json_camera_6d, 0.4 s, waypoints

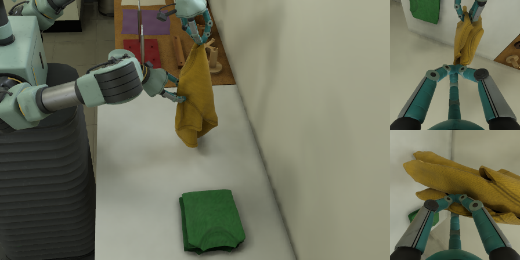R -46 -115 1387, 73 34 59, 67 -24 -70, 0, tips 0 -7 148, 5 3 149, -10 6 148. L 14 -271 1254, 26 74 63, -79 -22 58, 0, tips 0 8 147, 3 -2 146, -6 -6 146. Base. Camera 1995, 6 -70 -71
{"right": {"position": [-0.046, -0.115, 1.387], "rotation": [0.104, -0.908, 0.405, 0.671, -0.237, -0.703], "gripper": 0.000, "thumb": [0.000, -0.007, 0.148], "index": [0.005, 0.003, 0.149], "middle": [-0.010, 0.006, 0.148]}, "left": {"position": [0.014, -0.271, 1.254], "rotation": [-0.561, 0.642, -0.522, -0.787, -0.217, 0.578], "gripper": 0.000, "thumb": [0.000, 0.008, 0.147], "index": [0.003, -0.002, 0.146], "middle": [-0.006, -0.006, 0.146]}, "base": [0.000, 0.000, 0.000]}

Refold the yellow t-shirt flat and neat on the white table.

{"right": {"position": [-0.069, -0.125, 1.371], "rotation": [0.110, -0.898, 0.426, 0.704, -0.232, -0.671], "gripper": 0.021, "thumb": [0.000, 0.013, 0.136], "index": [-0.021, -0.012, 0.129], "middle": [0.016, -0.009, 0.131]}, "left": {"position": [0.014, -0.268, 1.257], "rotation": [-0.748, 0.564, -0.349, -0.610, -0.378, 0.697], "gripper": 0.012, "thumb": [0.000, -0.008, 0.137], "index": [-0.017, 0.010, 0.131], "middle": [0.013, 0.008, 0.132]}, "base": [0.000, 0.000, 0.000]}
